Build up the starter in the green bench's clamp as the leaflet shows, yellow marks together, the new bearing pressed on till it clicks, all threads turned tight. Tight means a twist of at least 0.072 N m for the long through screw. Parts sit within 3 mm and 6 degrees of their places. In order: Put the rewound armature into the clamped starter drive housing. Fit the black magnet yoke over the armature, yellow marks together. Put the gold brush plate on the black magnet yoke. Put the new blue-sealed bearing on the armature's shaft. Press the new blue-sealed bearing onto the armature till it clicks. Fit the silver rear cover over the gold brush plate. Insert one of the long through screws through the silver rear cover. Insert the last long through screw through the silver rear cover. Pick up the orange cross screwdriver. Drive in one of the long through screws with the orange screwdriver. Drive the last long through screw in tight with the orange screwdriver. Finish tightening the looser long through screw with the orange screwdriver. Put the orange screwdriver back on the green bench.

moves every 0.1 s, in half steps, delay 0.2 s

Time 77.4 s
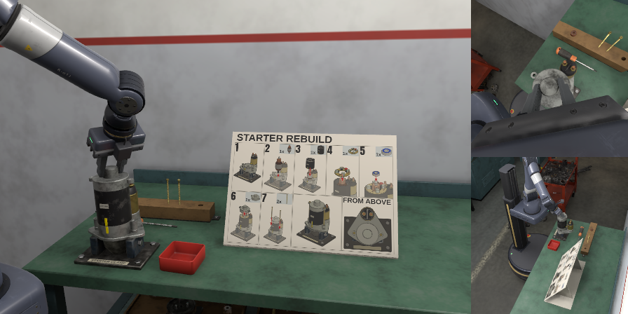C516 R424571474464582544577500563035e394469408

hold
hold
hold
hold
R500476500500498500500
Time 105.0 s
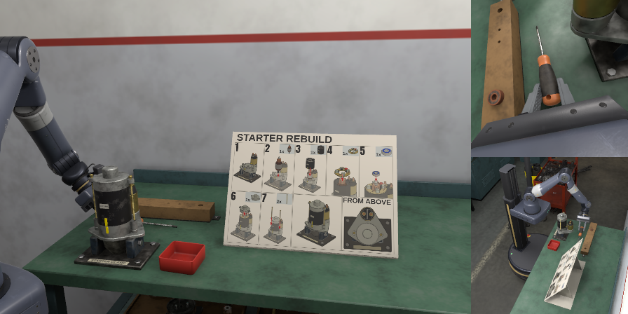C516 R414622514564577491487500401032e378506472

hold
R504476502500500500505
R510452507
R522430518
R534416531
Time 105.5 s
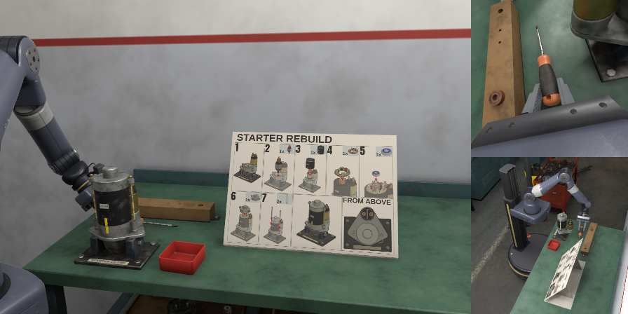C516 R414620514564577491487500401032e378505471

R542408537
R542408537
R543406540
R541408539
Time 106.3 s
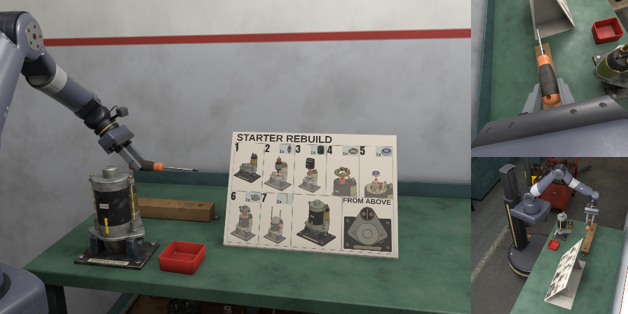C516 R430581531563577491487500401032e387494462

R528422516495502511500
R513440493486504522500
R492468471483504534500
R477492457479502541500
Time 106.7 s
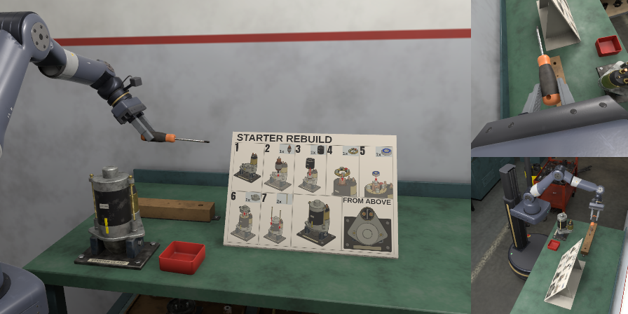C516 R437563537559580488486496401032e391495462

R472504450480502544500
R472508454484502546500
R473510457488502546500
R473512460490502546500
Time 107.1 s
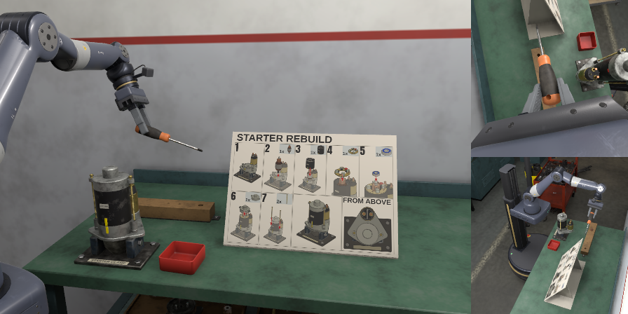C516 R433561528531592475489477403032e396495461

R473512461492502547500
R473512464494500546500
R472514466499500547500
R473514469502502548500
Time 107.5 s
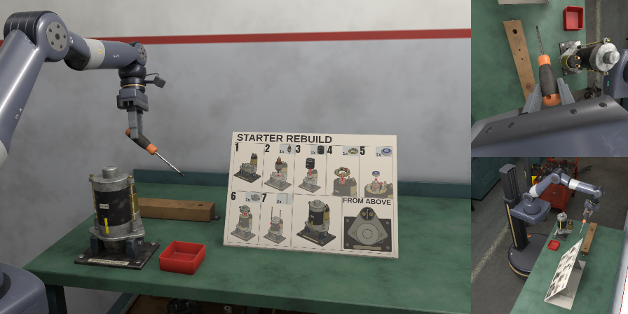C516 R427564520498595468498468405032e402495459

R475514469504502549500
R476516472508500547500
R475520474510502546500
R477524475513504545500
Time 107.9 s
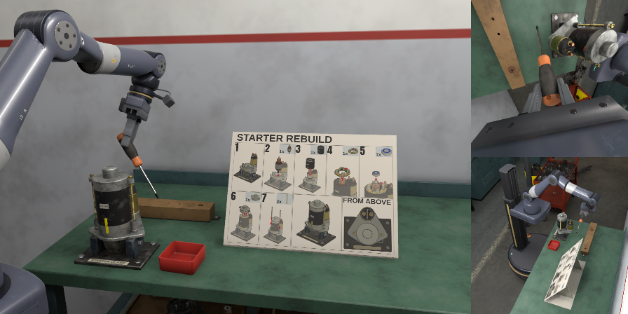C516 R421568514463588470509471405032e408495456

R480528477518504545500
R482532482520504544500
R486534488521504538500
R490534493519504530500
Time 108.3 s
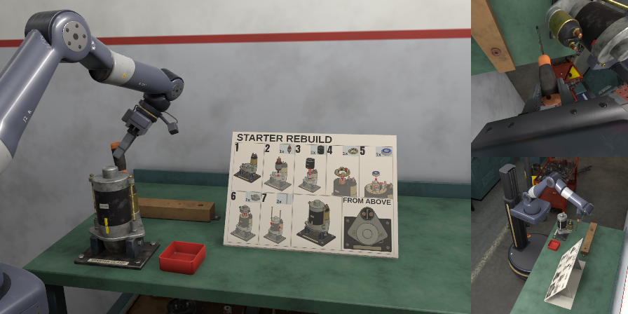C516 R416574509434573481514487402032e415497454

R496532496510504516500
R499530497502502505500
R499524497
R499516497
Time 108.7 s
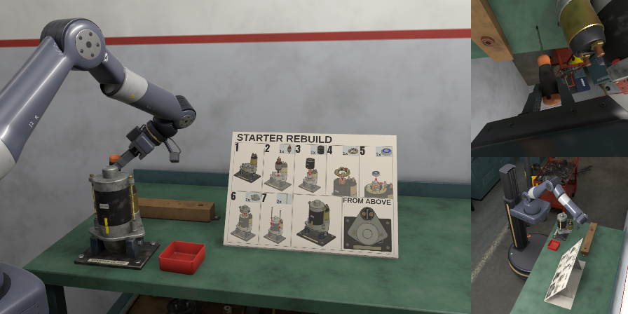C516 R414581508421561490512500401032e420500455

R499512497
R498512499501500498500
hold
hold
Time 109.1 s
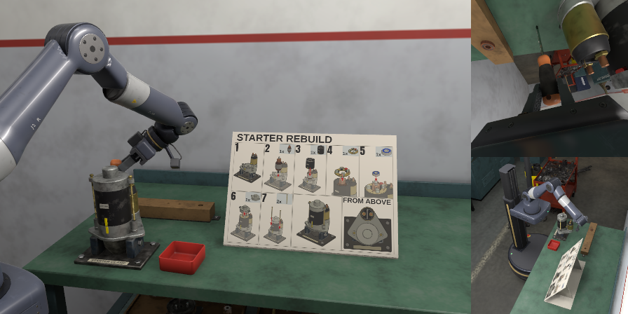C516 R414583508421560490512500401032e421501455

R496512498502500487500
R498512499503500477500
R498512499504500466500
R500514500505500460500
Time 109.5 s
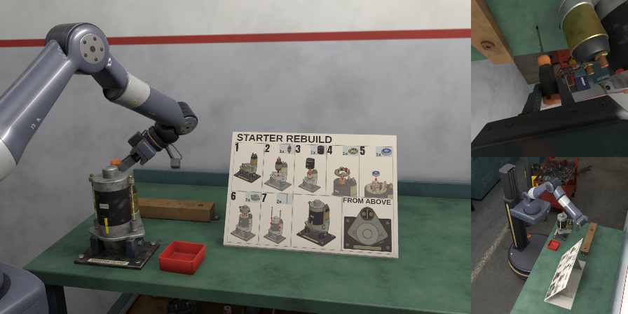C516 R414583508423563490513500401033e419499454

R503512499507500456505
R504512500506500454500
R504512500506500454500
R504510500507500454500
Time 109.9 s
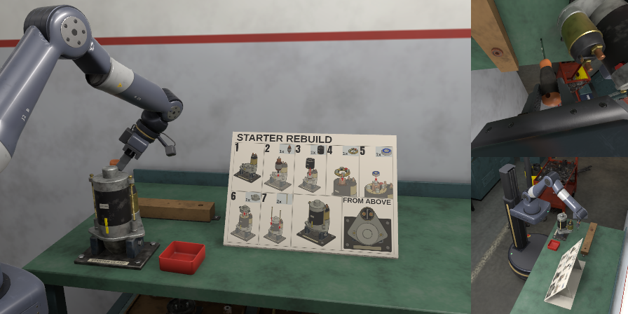C516 R415584508440579492513500401033e413492451

R503510499507500454500
R502508501507500456500
R504508502506500462500
R504506500506500471500
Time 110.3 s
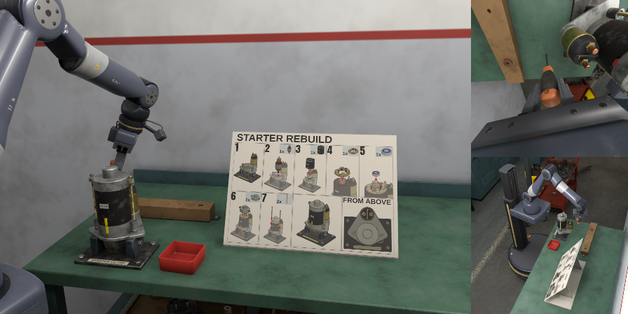C516 R415584508471596496513500401033e401483444

R503506499505500480500
R502506501504500484500
hold
hold
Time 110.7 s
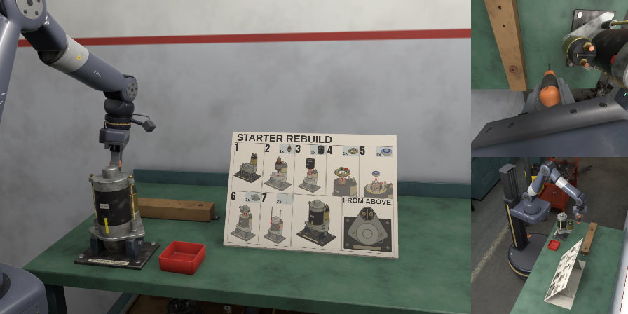C516 R416584508488599498513500401033e397481442

hold
R503502499501502498490
R503500499
R501492498
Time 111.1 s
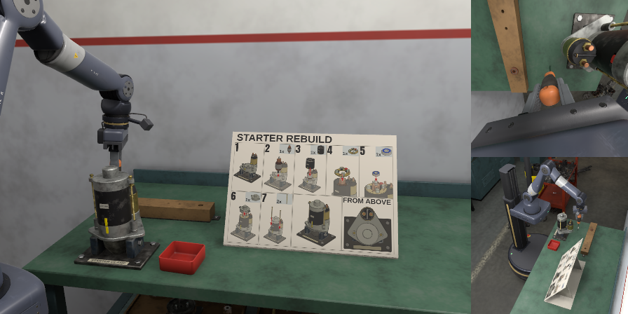C516 R416584508490599498513500401032e397481442

R501486498
R500486500
hold
hold
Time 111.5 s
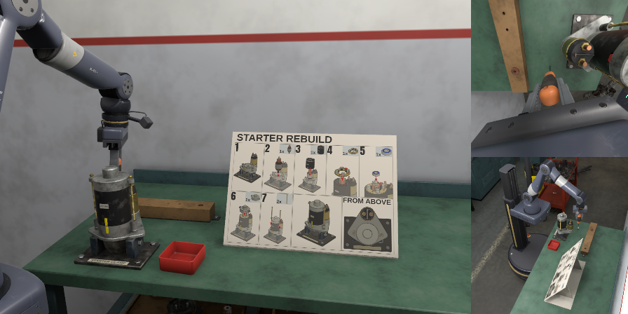C516 R416583508491600499513500401032e396480441

hold
R501478498501496498500
R502452496503494499500
R502428492503490499500
R505412489501486498500
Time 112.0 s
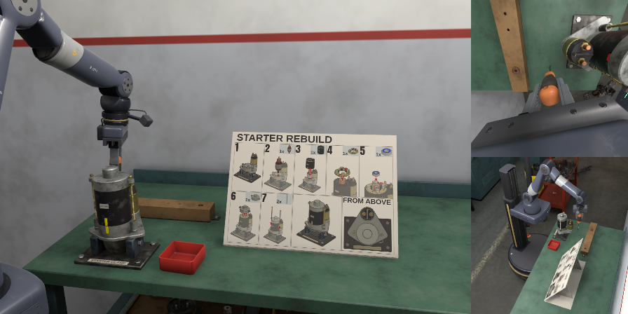C516 R416579508491600499514500401032e395478439

R507402486501482498500
R511402479503480499500
R515404474504480497500
R518404469502478496500
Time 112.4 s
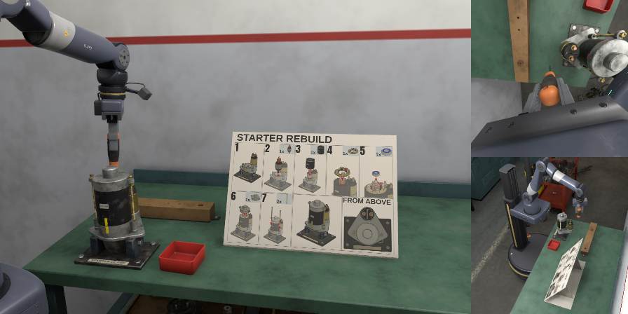C516 R417560506493600499526501403032e392474430

R520408461502476496500
R524412456502476496500
R529416447500478496500
R531422444499480497500
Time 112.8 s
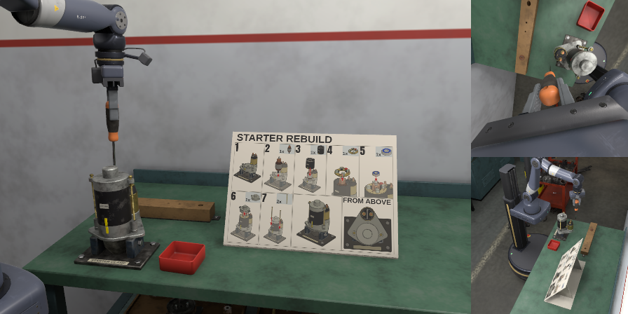C516 R421539499495600501542503409032e390470420

R535430435499480497500
R539442428499480497500
R542464425499482497500
R542488427499486497500
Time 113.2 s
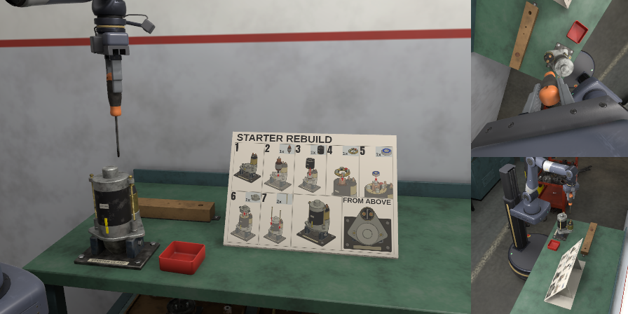C516 R429523486497600500556501417032e388468411

R530516446499490497500
R515532470499492497500
R506534488
R502524496500498500500
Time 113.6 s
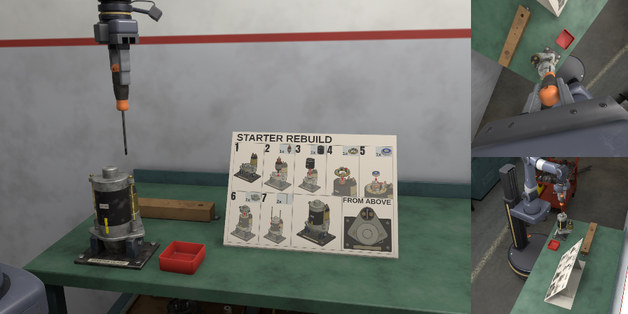C516 R436523472499600500564500423032e385467405

R500512500
hold
hold
hold
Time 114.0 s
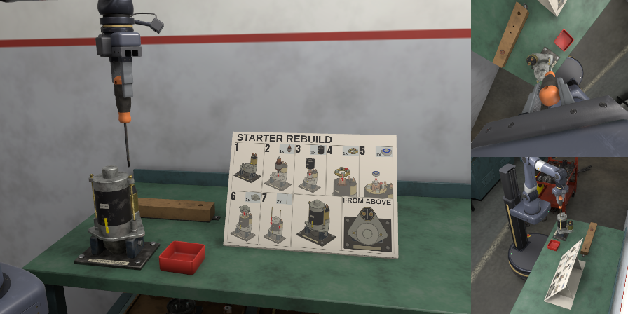C516 R437527471500600499565500424032e385467405

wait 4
R505510503
R506522505
R503522504
R498516499
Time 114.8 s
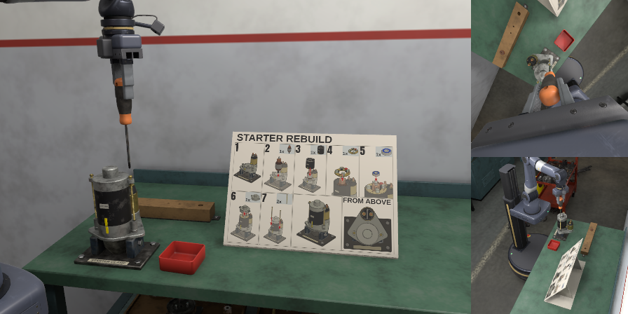C516 R437530472499600500565500424032e386467406

R496512498
R496510498
R497508496
R499506497
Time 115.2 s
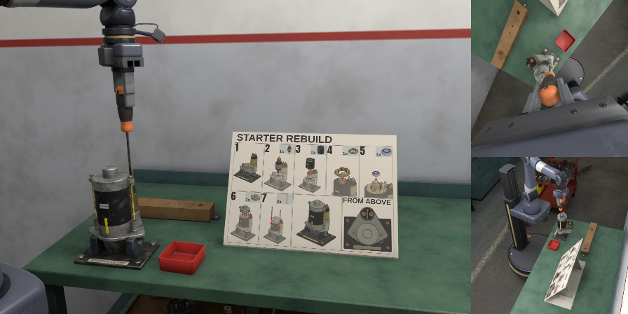C516 R437533472500600500565500424032e386467406

R501508498
R500510500
hold
hold
hold
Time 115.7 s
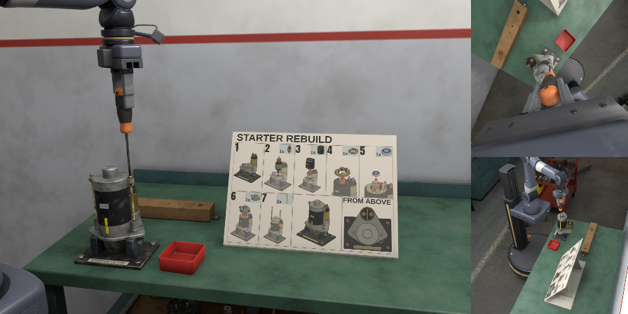C516 R436533472500600500565500424032e386467405

R503510499500548500500
R505508498500598500500
R504508497500618500500
R502508496498620499500
R503506495498620499500
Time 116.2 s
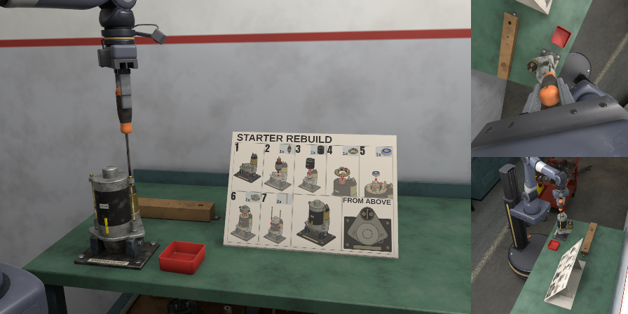C516 R437533472500600500525500403032e386467405

R502506496500616500490
R500506496500618500490
R499506497498618499490
R497506496498618499500
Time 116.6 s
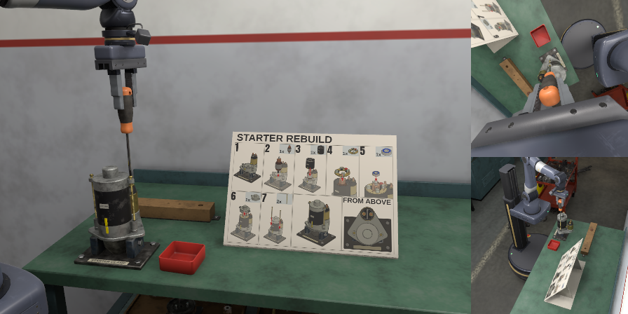C516 R437534471499600500439500420032e385467405

R497502496499618497500
R497502496499618497500
R498502499500618500500
R497500501500618500500
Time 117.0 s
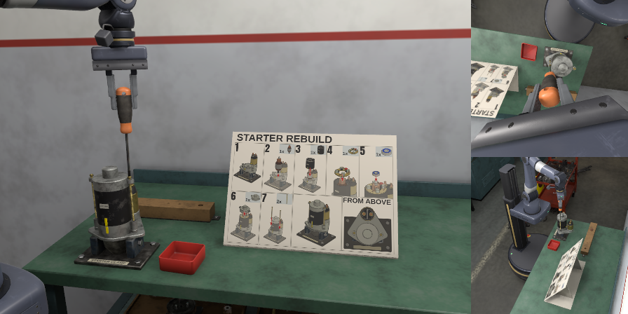C516 R436534471500600500400500497031e385467404

R497500501500618500500
R496500503500618500500
R496500503503618499500
R496500503503616499500
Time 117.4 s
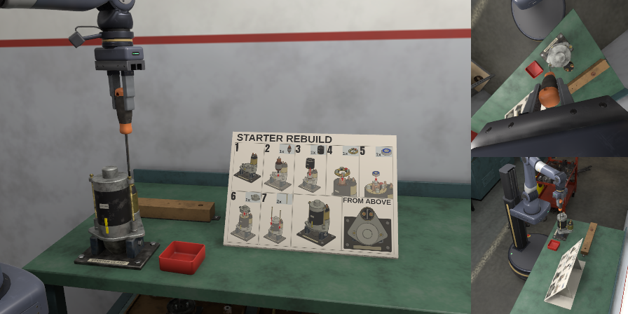C516 R436534471500600499427501568031e385467404

R498500504503616499500
R500500504503618499500
R500500504503618499500
R502500505503618499500
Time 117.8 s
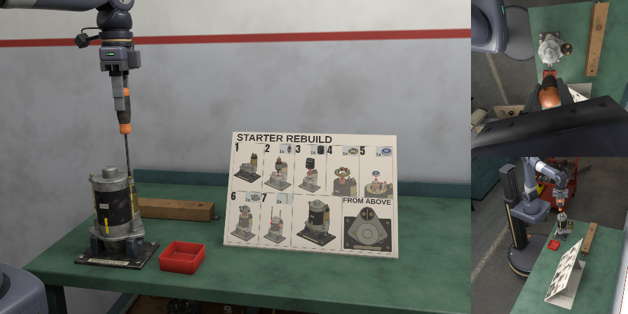C516 R435534471500600498518502598031e385467405

R502500505503610499500
R503494504503570499500
R501486503503516499500
R500486500503454499500
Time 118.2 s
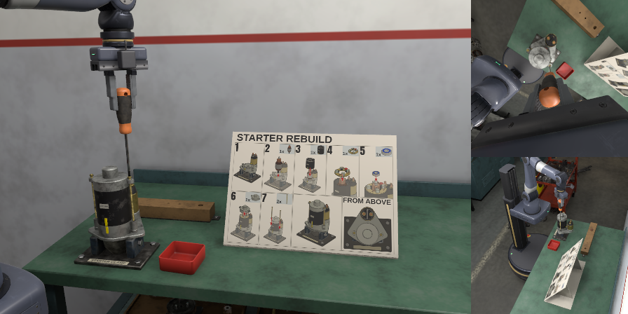C516 R436534472499600498581502559031e386467406

R498492495502406501500
R498498495502386501500
R498500495500384500500
R500500496500382500500
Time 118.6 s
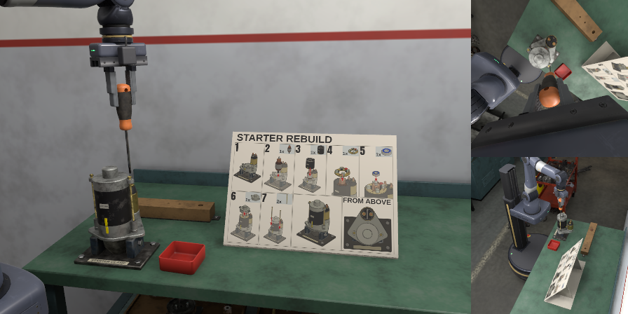C516 R436532472499600499563501578031e385467405

R502498496499384502500
R503498495499382502500
R503498495500384500500
R502500496500384500500
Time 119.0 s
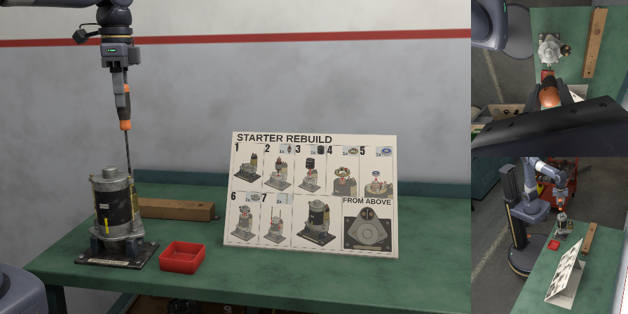C516 R436532471500600499469501595031e385467404

R504500497499384502500
R504500500499382502500
R504498500502384501500
R503498499502382501500
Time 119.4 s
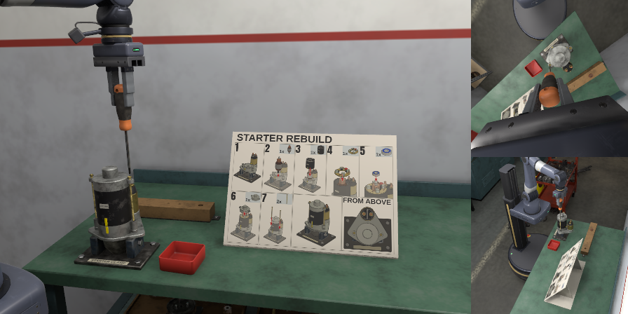C516 R436532471500600499407500536031e385467404

R503498499500382500500
R504500502500382500500
R504500502499380502500
R501498503499382502500
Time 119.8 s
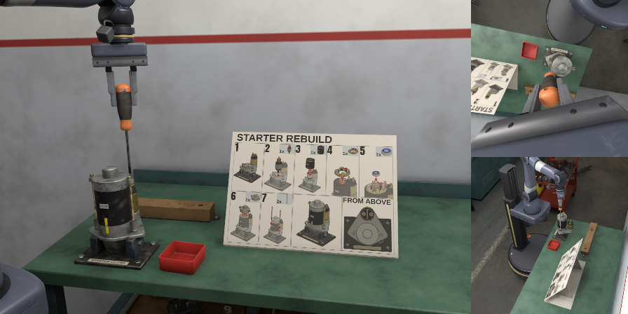C516 R437532471500600500413500450031e385467404

R501498503502382501500
R499500502502382501500
R499500502500382500500
R499500502500384500500
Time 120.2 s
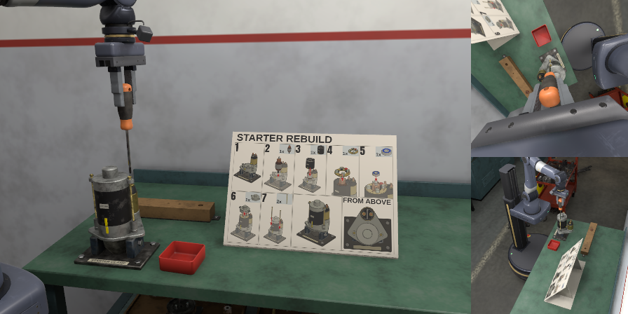C516 R437532472500600500485500401031e386467405

R499502502501390503500
R497508501499432502500
R500514500500476500500
hold
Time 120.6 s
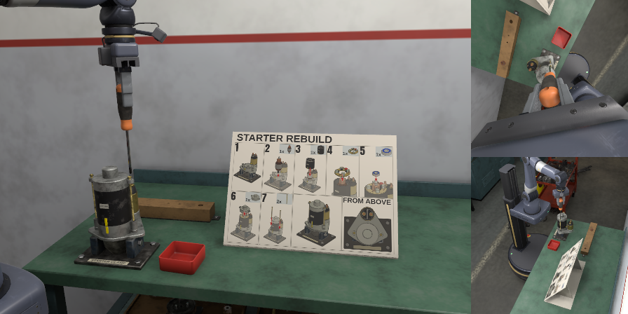C516 R437532472499600500557500418031e386467405

R501506498
hold
hold
R500500500
R501496498
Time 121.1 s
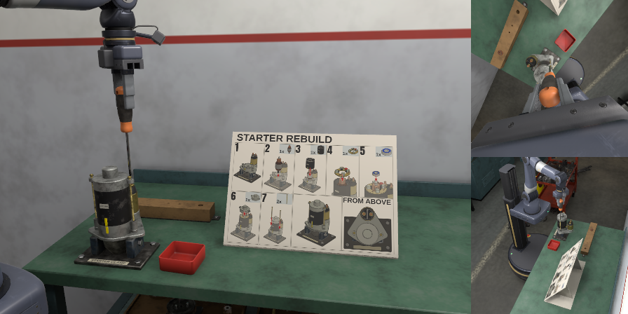C516 R437533472499600500565500424031e386467405

R500494496
R499496493
R498502495
R499506497
R501508498
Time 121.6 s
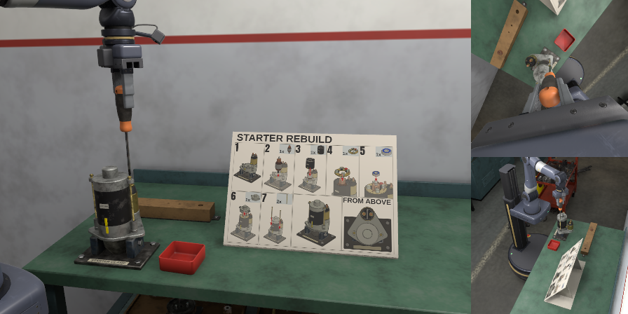C516 R437533471499600499565500424031e385467405

R501508498
hold
hold
R501506498498548499500
R504506497498598499500
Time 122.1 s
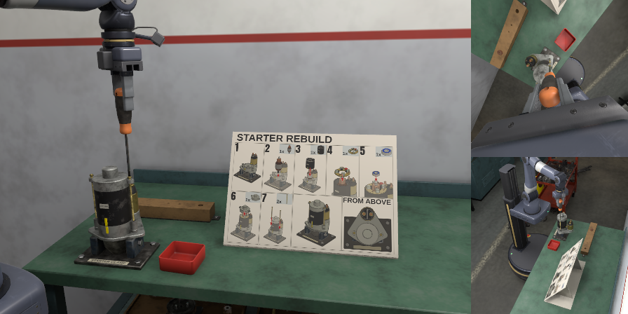C516 R437534471499600500565501424031e385467405

R504506497498618499500
R502506496498620499500
R500506496499620497500
R501506494499618497500
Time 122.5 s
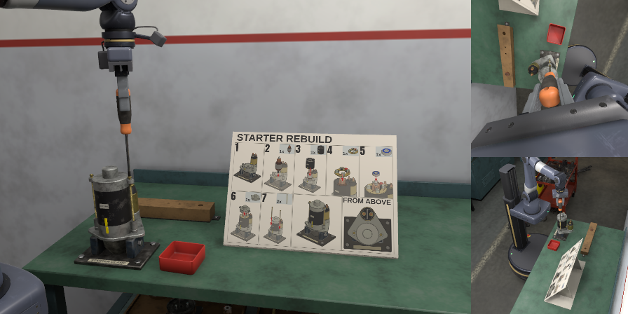C516 R437534471499600500502500400031e385467405

R500506496498618499500
R500506496498620499500
R499506497498620499500
R497506496498618499500
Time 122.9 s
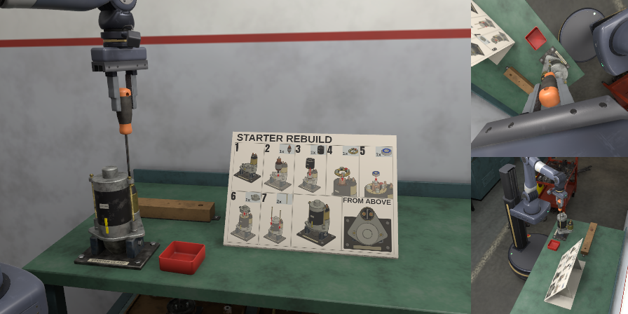C516 R437534470499600500423500436031e385467404

R497506496498618499500
R497506496498620499500
R498506499498620499500
R497506501496618498500
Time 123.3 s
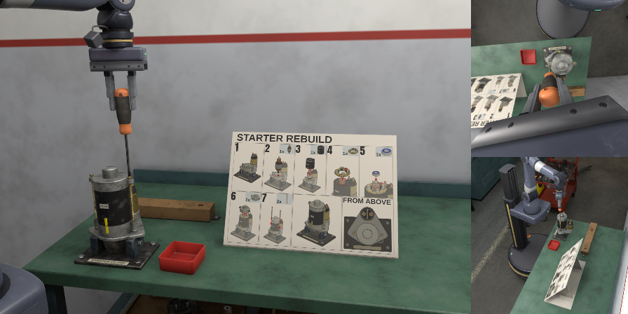C516 R436534470500600501402499519031e384467403

R497506501498620499500
R498506499498620499500
R500506500498620499500
R499506502497620501500
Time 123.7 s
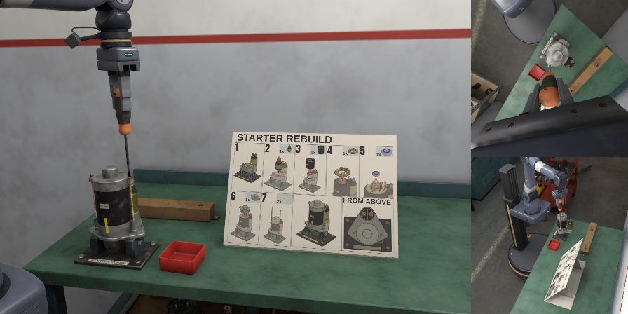C516 R435534470500600500452500588031e384467403

R501506503497620501500
R501506503498622499500
R502506501498618499500
R502504501498612499500
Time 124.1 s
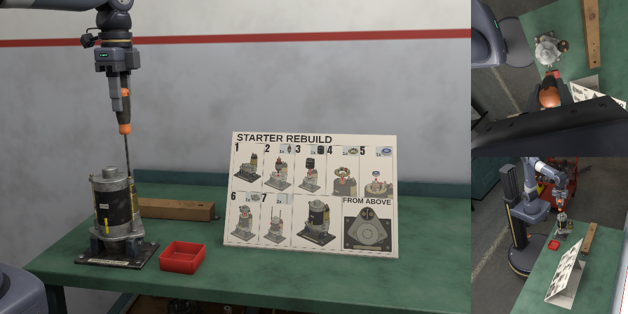C516 R435534471499600500539501592031e385467404

R500498500498570499500
R501492498498520499500
R499490497500456500500
R499492497500406500500
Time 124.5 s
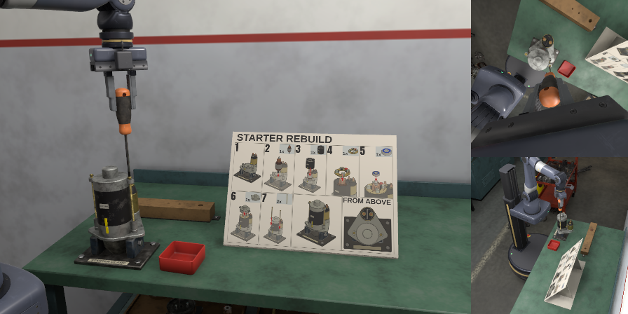C516 R436534471499600499586501552031e385467404

R497496496499386502500
R500498496499382502500
R500498496501382503500
R501498494502382501500
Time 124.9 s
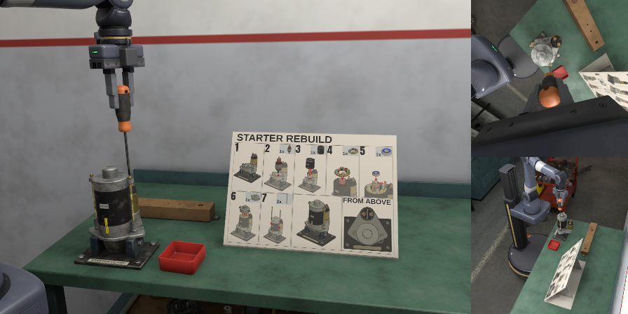C516 R435533471500600499535501594031e385467404

R503500495502382501500
R504500497499384502500
R504500497499382502500
R504500497500380500500
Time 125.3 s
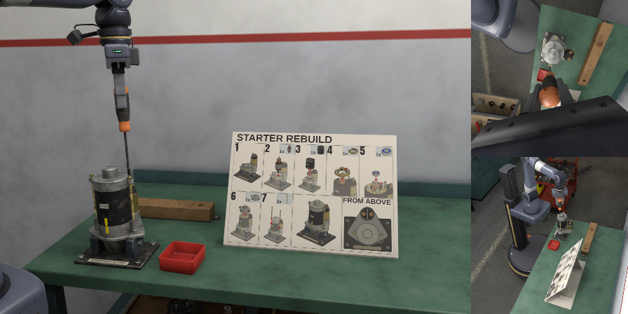C516 R436533470500600500449500586031e384467404

R504500497502382501500
R503498499500384500500
R504498502500382500500
R504500502499382502500
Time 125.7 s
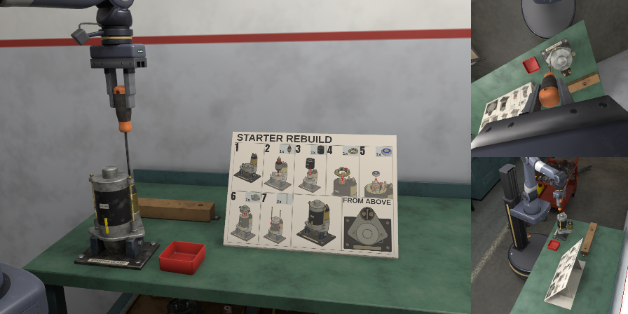C516 R436533470500600500401500514031e384467403

R504500502499384502500
R502498501502382501500
R502498501502382501500
R501500503502384501500
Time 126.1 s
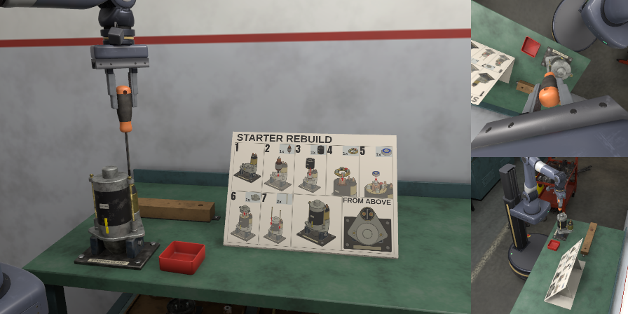C516 R437533470500600499427499432031e385467404

R501500503500382500500
R499498502500382500500
R499500502499382502500
R499502502501388503500
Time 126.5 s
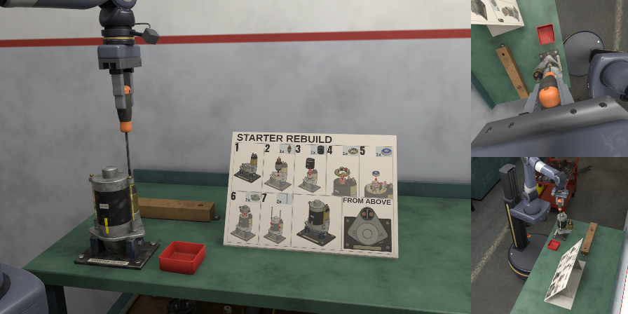C516 R437533471500600499506499400031e385467405

R497508501502432501500
R498512499500476500500
R500508500500496500500
R501508498
